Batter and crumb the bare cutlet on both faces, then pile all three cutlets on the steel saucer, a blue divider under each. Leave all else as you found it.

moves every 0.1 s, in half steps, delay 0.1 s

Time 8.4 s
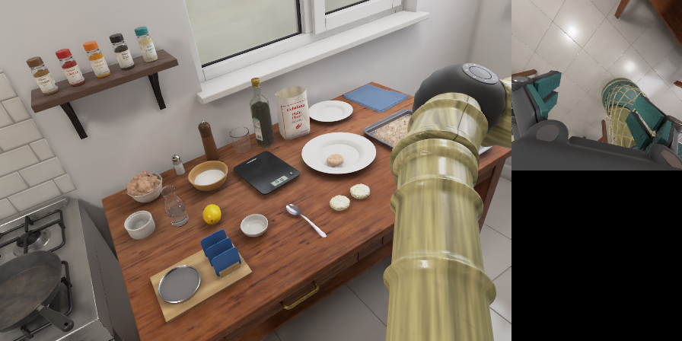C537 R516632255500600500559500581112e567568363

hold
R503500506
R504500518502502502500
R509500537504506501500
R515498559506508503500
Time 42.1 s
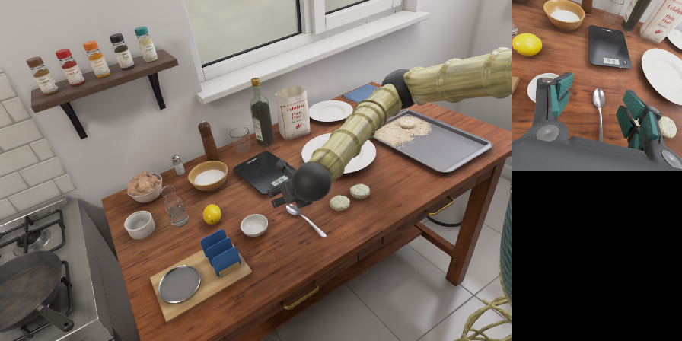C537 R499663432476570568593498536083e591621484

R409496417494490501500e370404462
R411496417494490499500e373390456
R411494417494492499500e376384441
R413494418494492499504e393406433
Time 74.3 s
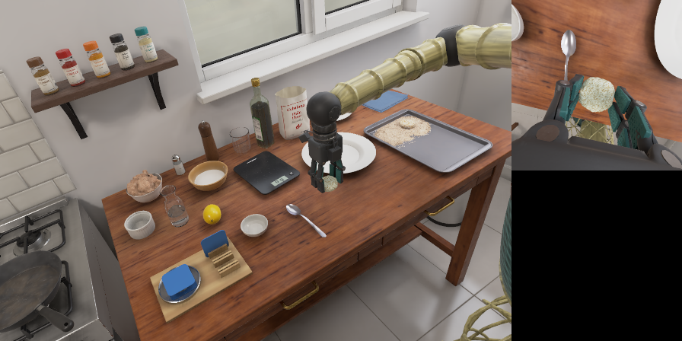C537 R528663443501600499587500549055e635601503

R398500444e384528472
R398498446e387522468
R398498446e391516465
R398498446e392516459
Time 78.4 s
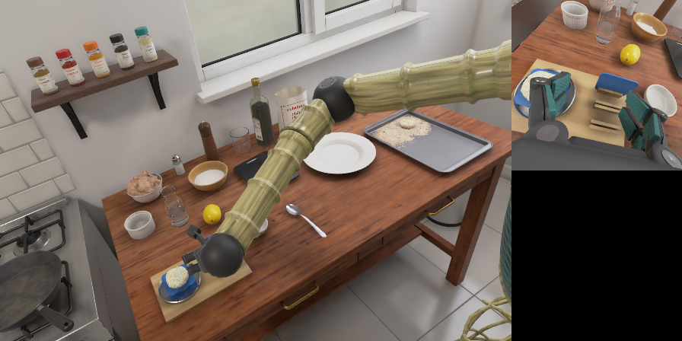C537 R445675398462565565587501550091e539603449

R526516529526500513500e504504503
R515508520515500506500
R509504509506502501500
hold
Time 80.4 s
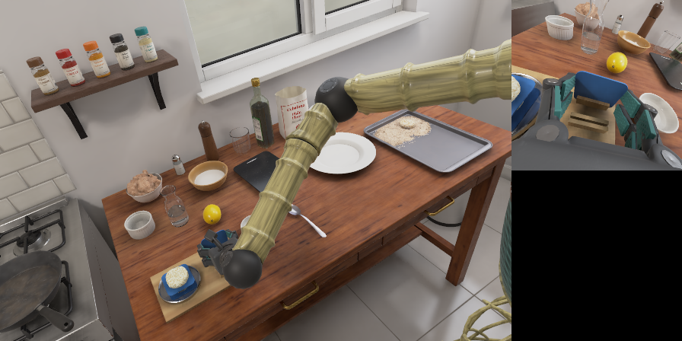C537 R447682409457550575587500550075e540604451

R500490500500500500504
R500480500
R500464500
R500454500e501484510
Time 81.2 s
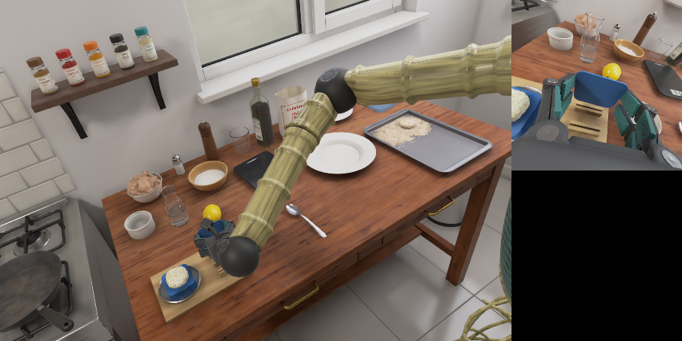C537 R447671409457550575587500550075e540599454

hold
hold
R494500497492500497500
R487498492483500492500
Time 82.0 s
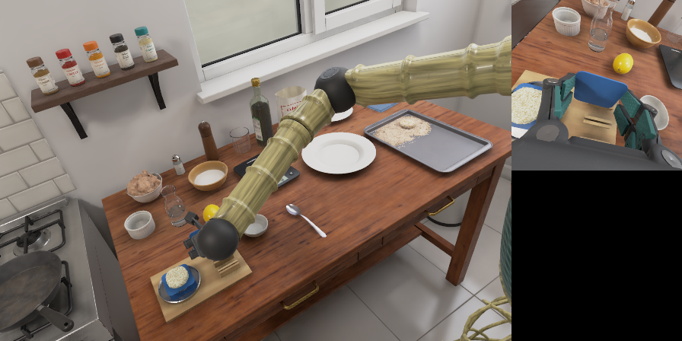C537 R441671405466572561587499549075e540599454

R460496471450498474500e497514490
R460496471450500474500e492516481
R464498470450500472500e489520475
R466500474450500472500
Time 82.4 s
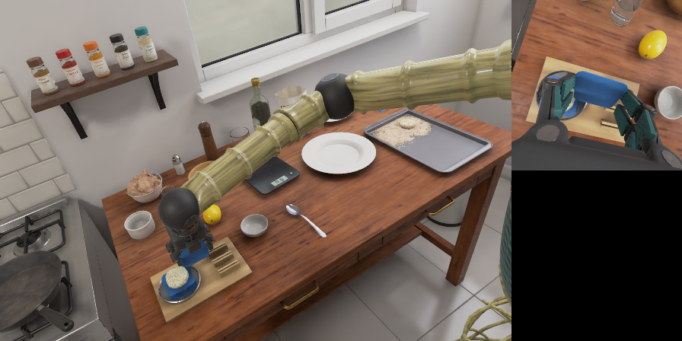C537 R432670398484594530587500549075e539601451

R471504475450500474500
R475504477450500474500
R477506477450498474500
R477506477452500474500
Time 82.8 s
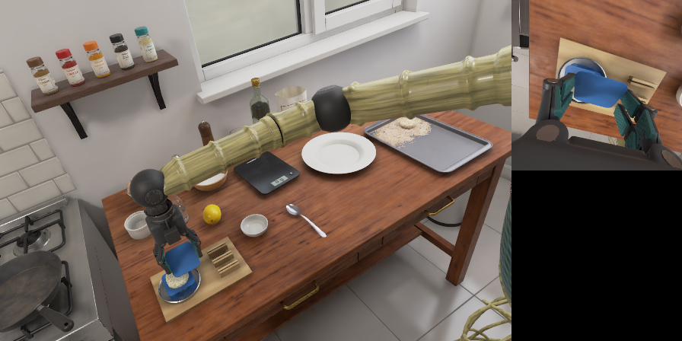C537 R426671393505600492587500549075e535606443

R475506479457500475500
R479508480461500477500
R486516486472500483500
R493522491485500492500
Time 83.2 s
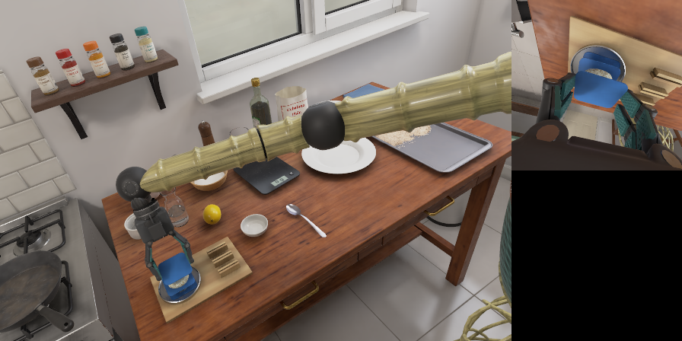C537 R421673389522589461587500550075e528608427

R498518496
R502512500500500500513
R502506500
hold
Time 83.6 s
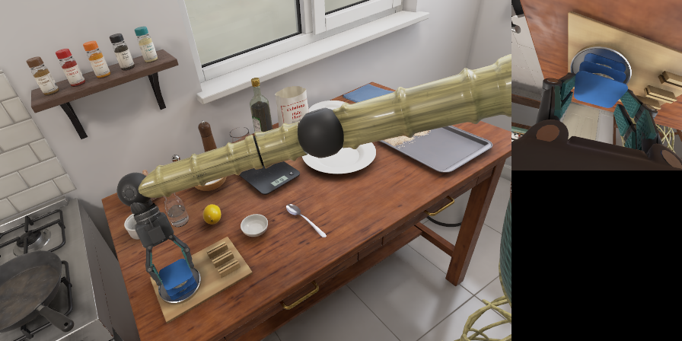C537 R421676388524587457587500550080e525608421

hold
hold
R500498500
hold
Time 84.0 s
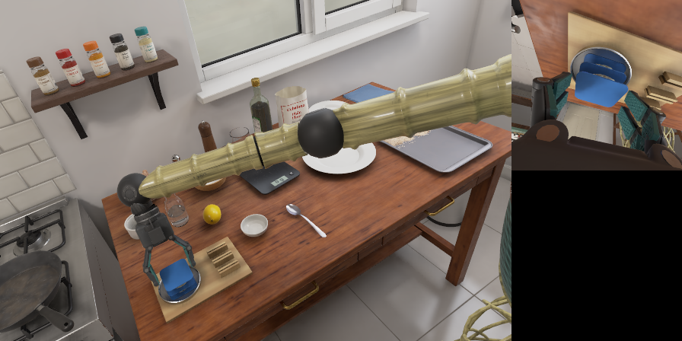C537 R421676388524587457587500550088e525608421

hold
hold
R500486500
R500470502500500500503
R509450507
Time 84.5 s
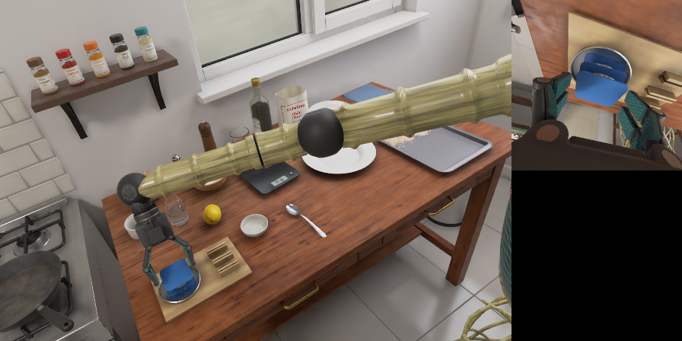C537 R421675388524587457587500550088e525608421

R520442514
R542452533502500502500e543512581
R567470552504500503500
R585486568504500501500
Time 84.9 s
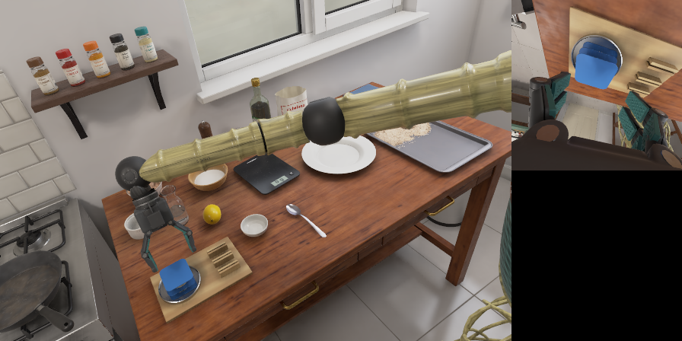C537 R425664391523588459587500550091e530607433

R592494573504500501500
R594498573504500501500
R596498573504500501500e590520591
R596498573504500499500e591518581
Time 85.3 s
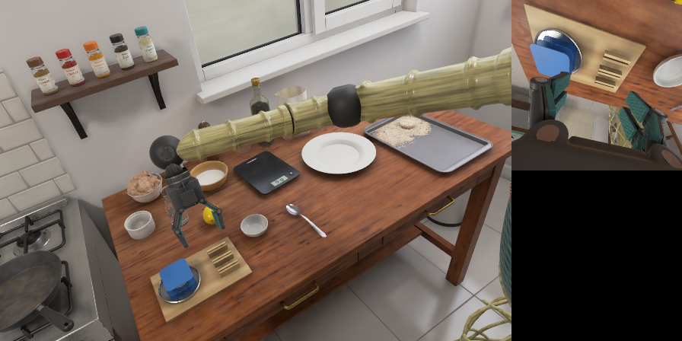C537 R444662406520591463587501549091e549612458

R596498573504500499500e592510577
R596500573504500501500e594502575
R596498575504498501500e596498571
R596498575504498501500e597496564
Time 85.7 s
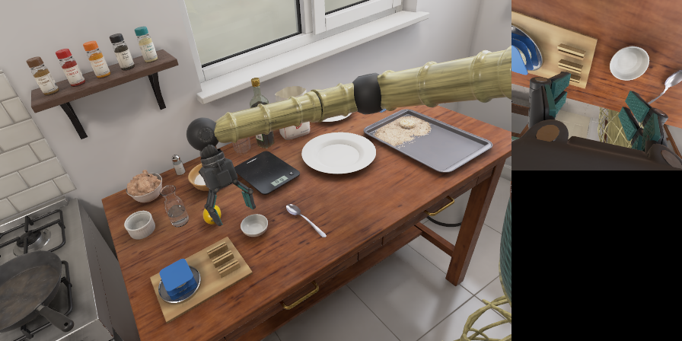C537 R465662422518592466587501549091e569614475

R594502573504500501500e598494558
R594504573506500501500e600492554
R594508573506500501500e601492548
R596512573504500501500e602490544
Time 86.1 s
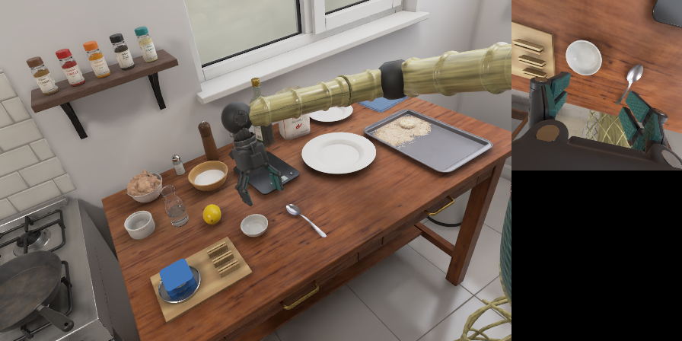C537 R486662438516594470587501549091e591613489

R596514573504500501500e606486539
R596514573506500501500e603484533
R594512571506500501500e602478529
R592512571504500501500e604476525
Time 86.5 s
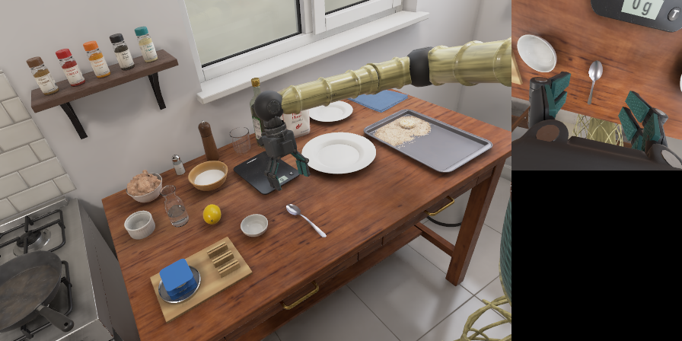C537 R507665454514596474587501549091e615610497

R592514571504500501500e603476519
R594512571506500501500e603472515
R594512571506500501500e602468511
R591512569506500503500e600464508
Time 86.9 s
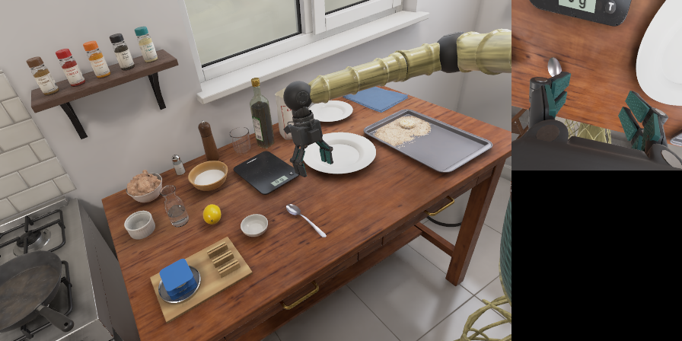C537 R527668469512597478587500549091e638604502

R592512571506500503500e599460504
R592512571506500501500e597458500
R592510571506500501500e592454496
R594512571506500503500e592456490
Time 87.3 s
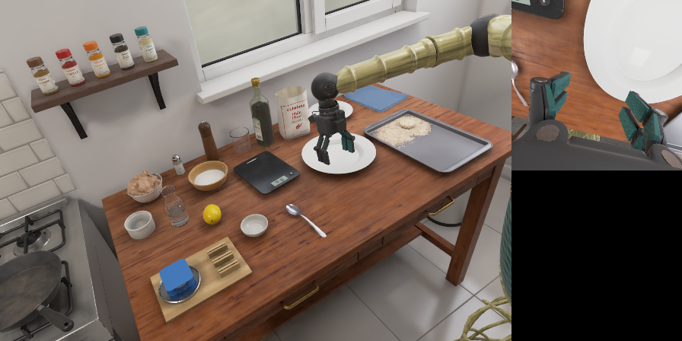C537 R547670485509598483587500549091e660596503

R594512571506500503500
R593512569506500503500
R591510569
R592512571506502501500
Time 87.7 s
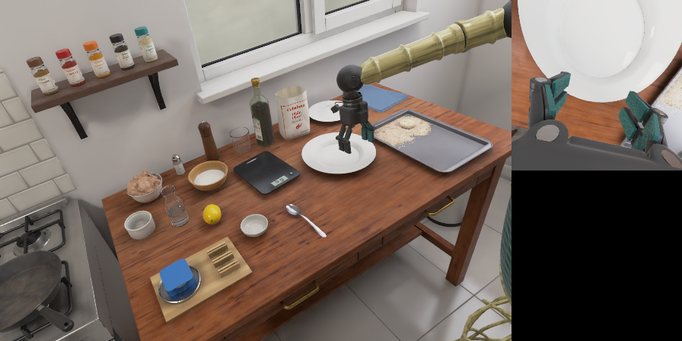C537 R568673501507599487587500549091e680585500

R594512571506502503497
R594508571506500503500
R592506571506500503496
R591506569506500503500
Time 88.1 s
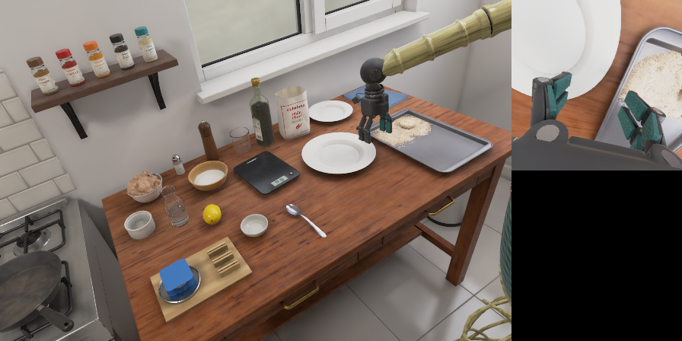C537 R589676516505599491587500549088e694574496

R591506569506500503496
R594504571506500503500
R591504569506500503497e535460477
R587504566508500503500e526460483
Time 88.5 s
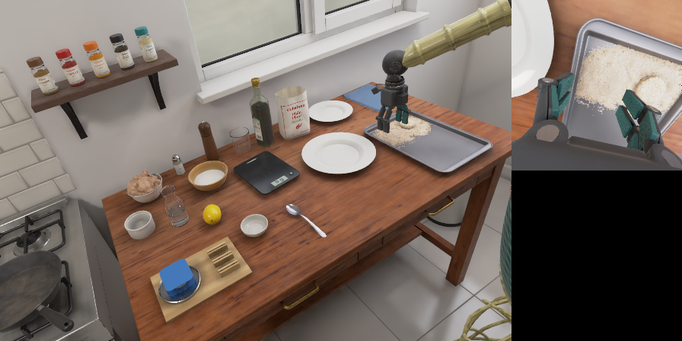C537 R609678532502600495587501549082e705565491

R582504560
R560500543504502501500
R538498527504502501500
R517498508504500499500
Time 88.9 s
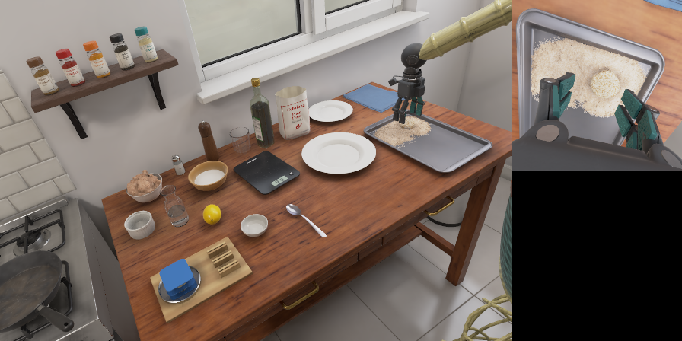C537 R627679546500600498587501549079e710557487

hold
hold
hold
hold
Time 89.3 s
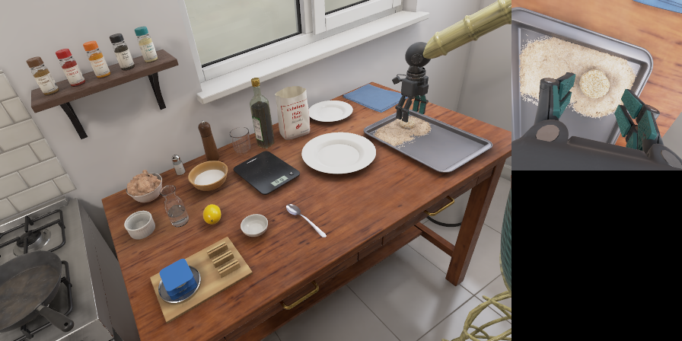C537 R630679548500600500587500549079e712556486

hold
R493494489
R492494487
R492494487
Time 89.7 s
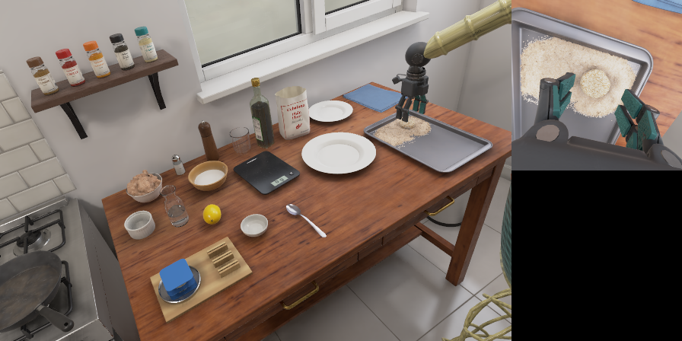C537 R629679548500600500587500549079e712555486

R492494487
hold
hold
hold
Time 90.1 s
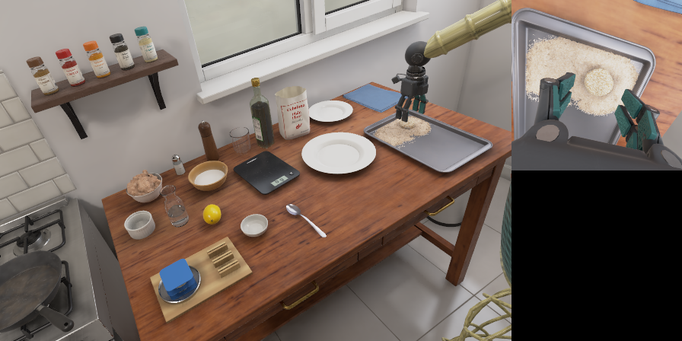C537 R629678546500600500587500549079e713554485

hold
R496516501498500500496
R493530505500500500493
R493542509
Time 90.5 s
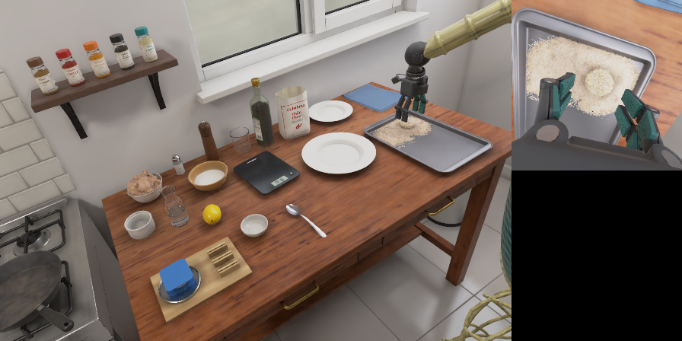C537 R628679546500600500587500549079e712555486

R495544509
R496536502
R498524500
R498512496
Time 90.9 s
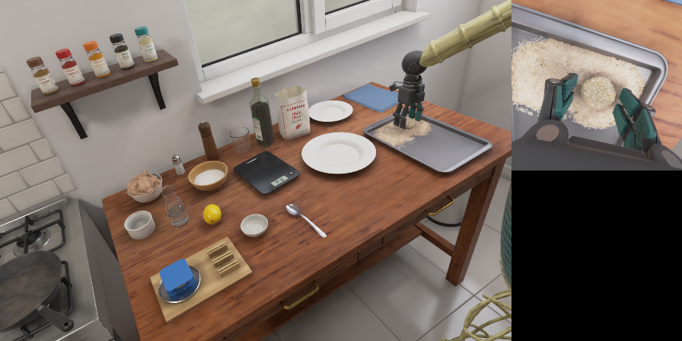C537 R627687548500600500587500548072e709560488

R499504496
hold
R498500496498500500481
hold
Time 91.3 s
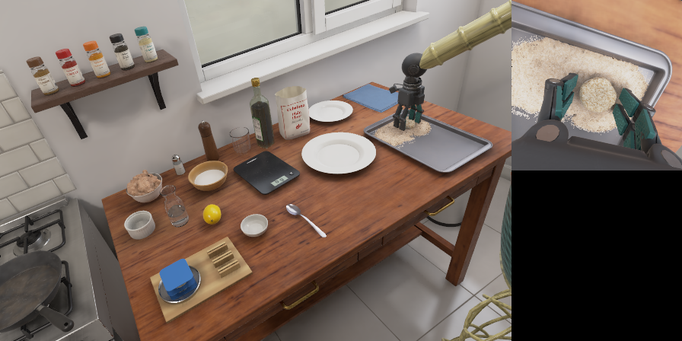C537 R628688548500600501587500549072e709560488

hold
hold
hold
R499494496
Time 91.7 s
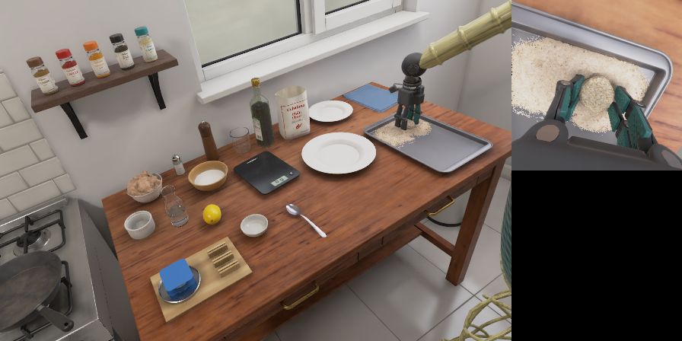C537 R627688548500600500587500549053e708561489

R499482496
R498466498
R498458496
R497464494
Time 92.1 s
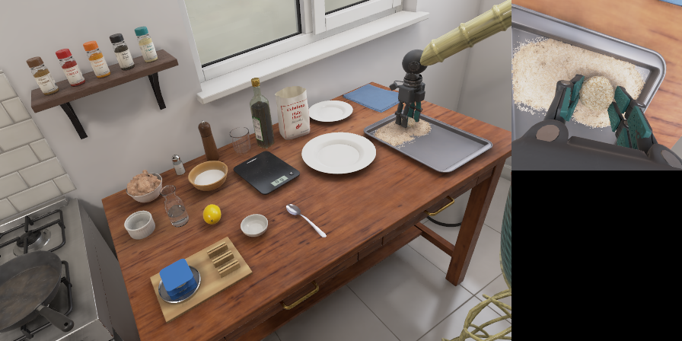C537 R628684549500600500587500548053e710559488

R498476496
R496488497
hold
hold
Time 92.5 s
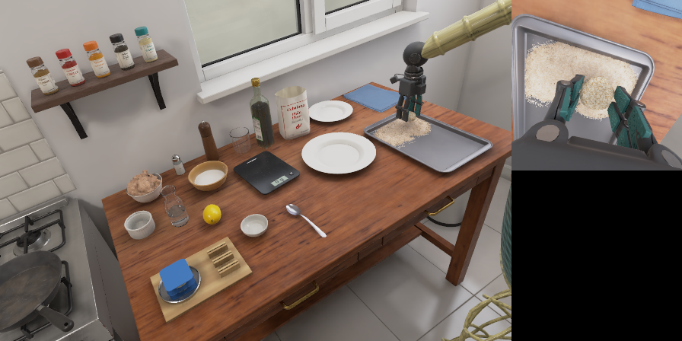C537 R627678548500600500587500549053e712557486

hold
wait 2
R500502498
R500504500
R502506502
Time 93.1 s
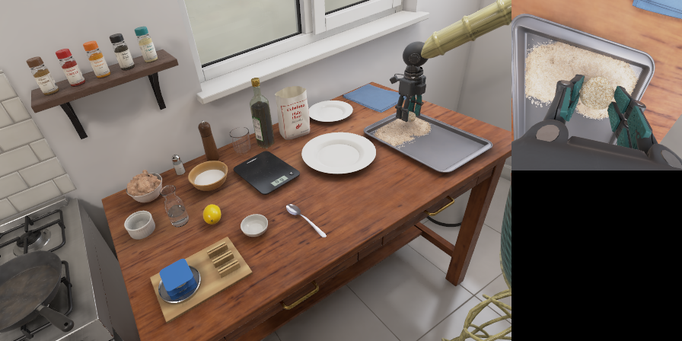C537 R628679548500600500587500549053e712557486

hold
hold
R498500498
hold
hold
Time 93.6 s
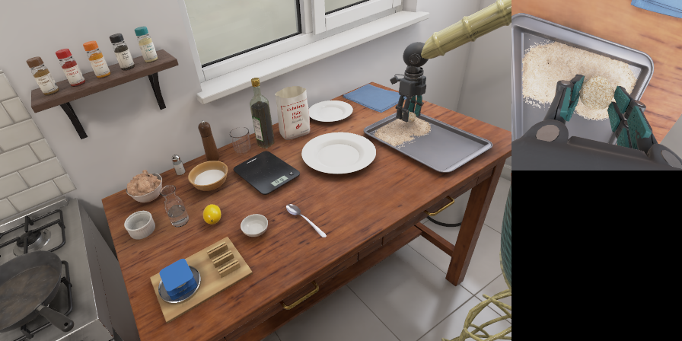C537 R628679549500600500587501549053e711557486

R486488488
R473474475
R453454460e487500508
R435438446e489500507
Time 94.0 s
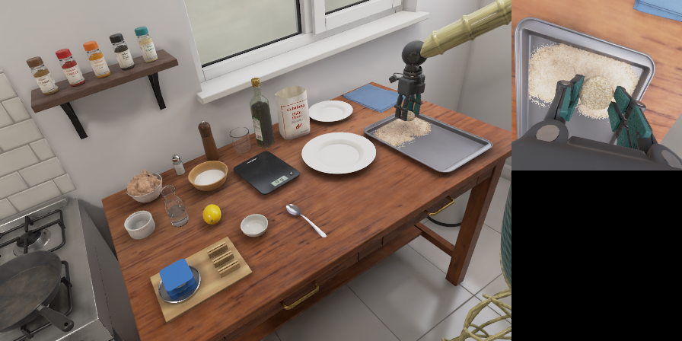C537 R626677547499600500587501548053e712557486

R424430437
R417432434
R413450430
R406470427
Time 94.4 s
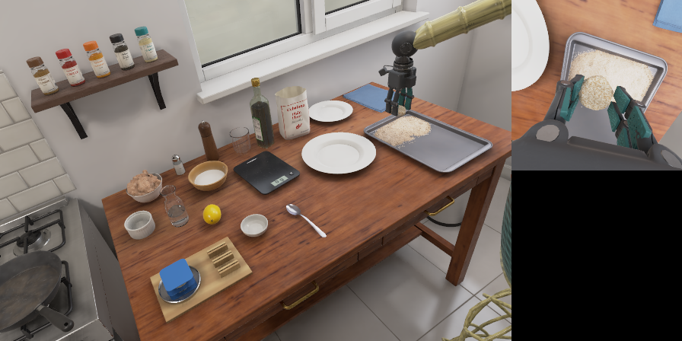C537 R611662536499600500587500548053e711557487

R402488424
R402500424
R401504422
R404504423
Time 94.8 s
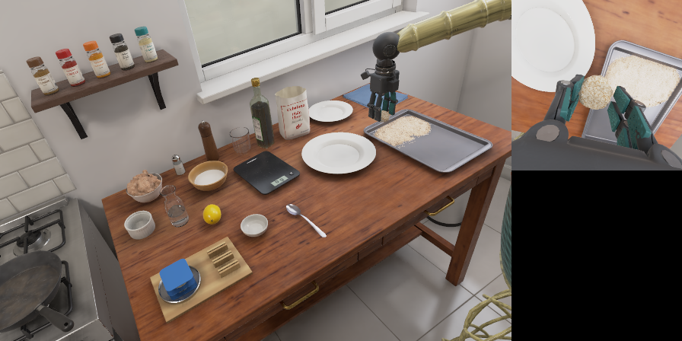C537 R590658519500600500587500548053e701566493

R404504425e439550524
R406504427e436558520
R406504427
R408506429
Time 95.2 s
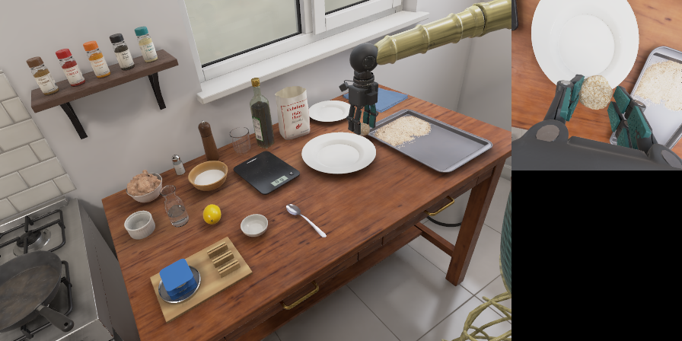C537 R568657502500600500587500548053e685579499

R409504431
R411504433
R409502433e404558506
R411504433
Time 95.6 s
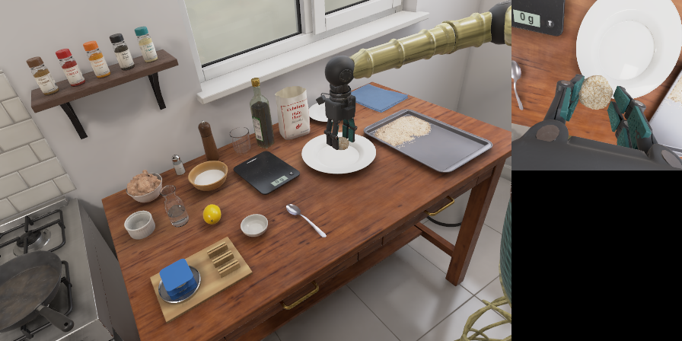C537 R547658485500600500587500549053e665591503

R406502425
R401496420e388544494
R401496416e383544487
R401496418e387540482
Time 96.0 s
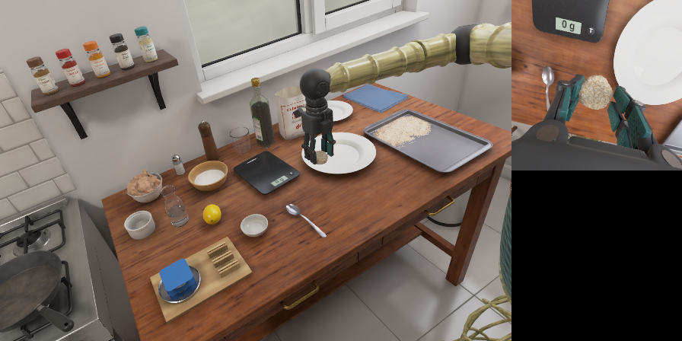C537 R527659470500600500588500548053e642602503

R403498421e384534476
R406500427e388530472
R406498425e385524466
R403498421e386520462
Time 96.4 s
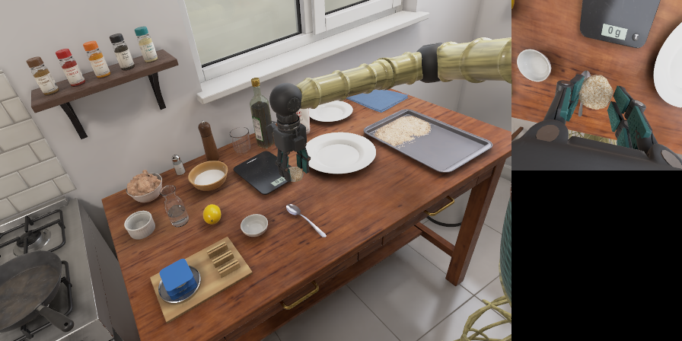C537 R505658454500600500588500548053e616610498

R403498420e388518456
R403498421e391514451
R406500423e394510447
R404500423e396506443
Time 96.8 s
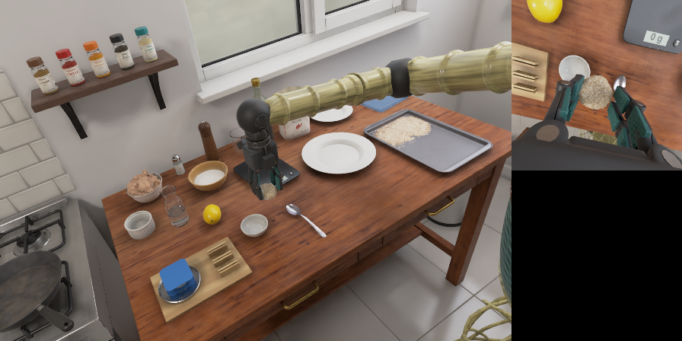C537 R484658437500600500587500548053e591614488

R404498423e399504438
R406498423500498502500e401500434
R406498423e404496429
R406500425e408494425
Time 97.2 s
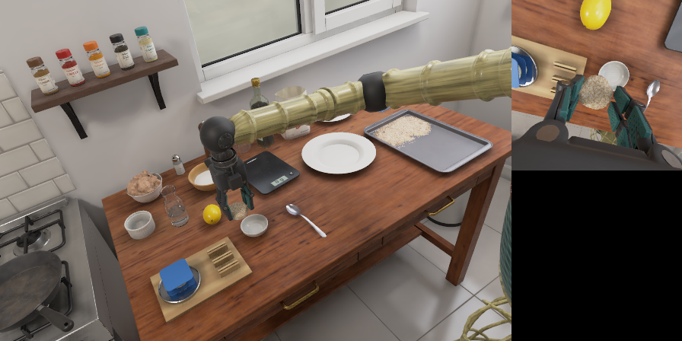C537 R463658420500600500587500549053e568615474

R406504425500500502500e411492420
R406510425e415492416
R408524427e422496411
R413538430e430498410
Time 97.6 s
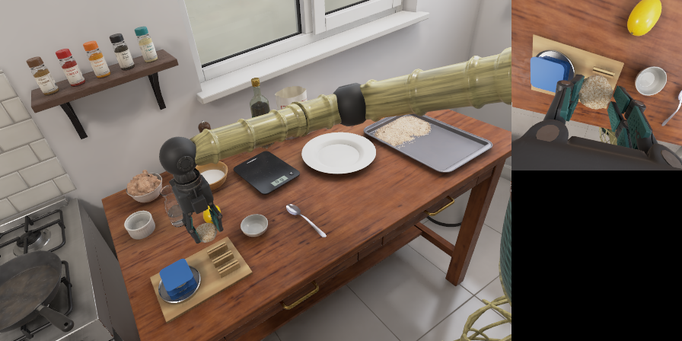C537 R442659404501600500587499549053e549613457

R420544438e438500411
R428544445e447502414
R451540462
R473536481
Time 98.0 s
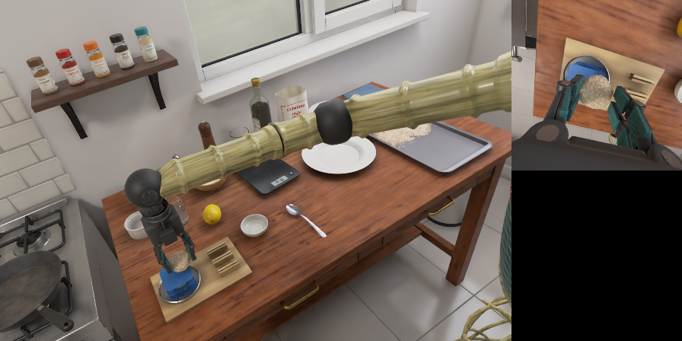C537 R424668390501600500587499549053e534613436

R491526495
R500516502500500502515
R500508502
hold
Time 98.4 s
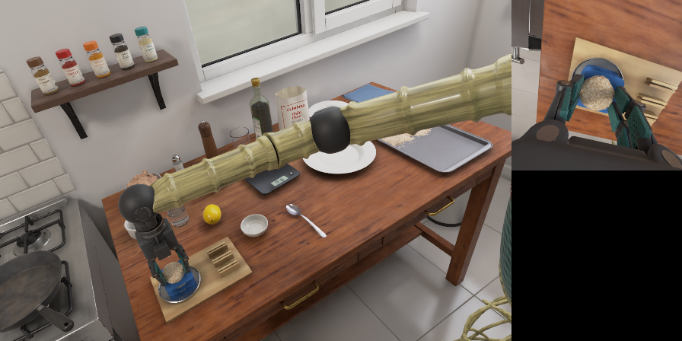C537 R421674387500600500587500549054e532614431

hold
hold
hold
hold
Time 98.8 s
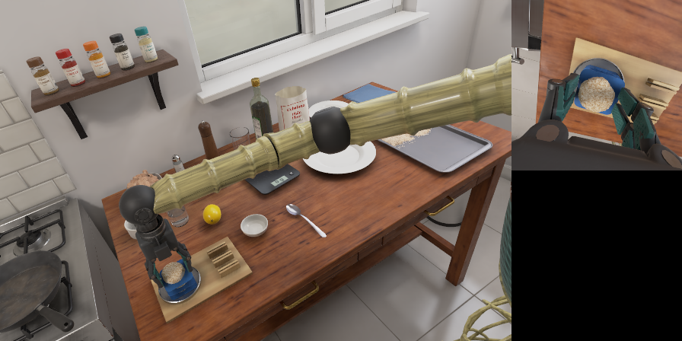C537 R420675387500600500587500549068e532614431

hold
R502498502
hold
R502498502
hold
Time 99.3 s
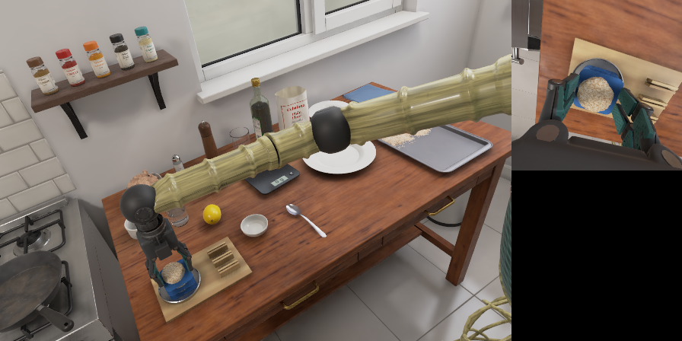C537 R421675387500600500587500549068e532614432

hold
R500492500
R500482500500500500503
R501464496
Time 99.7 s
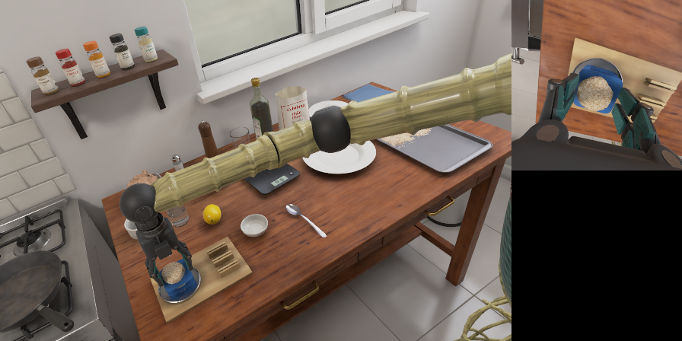C537 R421673387500600500587500549068e532614432

R507448489500500500513
R512430480e495480509
R517420472500500498511e497480506
R520420465
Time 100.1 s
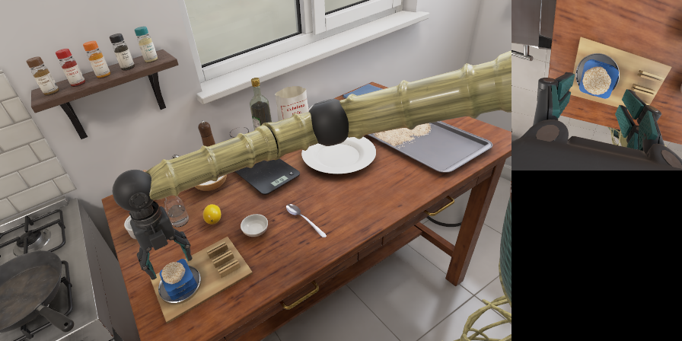C537 R423661384500600500587500549084e532610434

R520426465500500500505
R515446474
R508466485
R503484492
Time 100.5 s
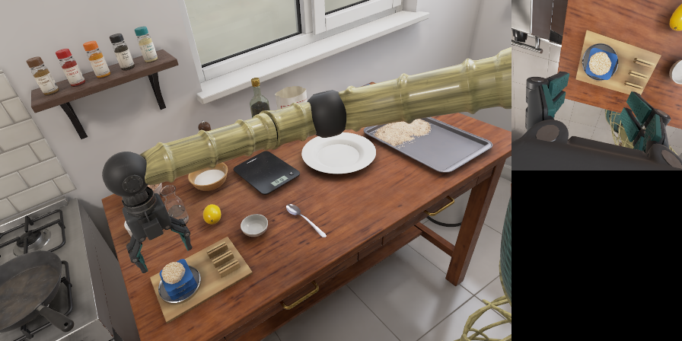C537 R426647378499600500587501549095e531605436

hold
hold
hold
hold
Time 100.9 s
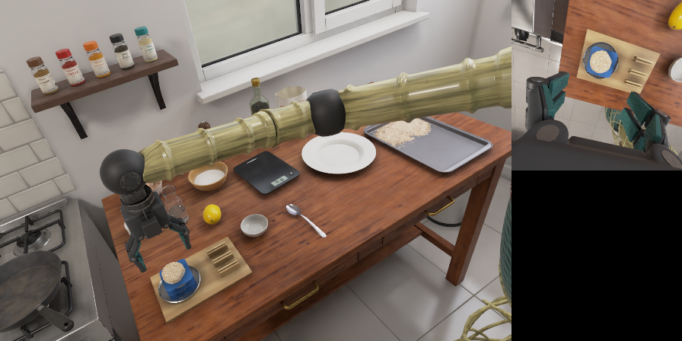C537 R426646378500600500587500549095e530604436

hold
hold
hold
hold
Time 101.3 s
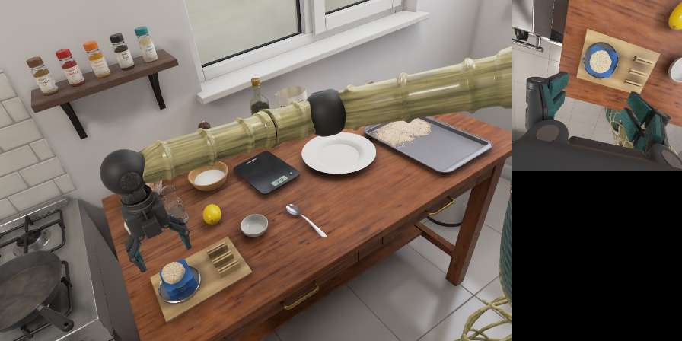C537 R426646378500600500587500549095e530604436

hold
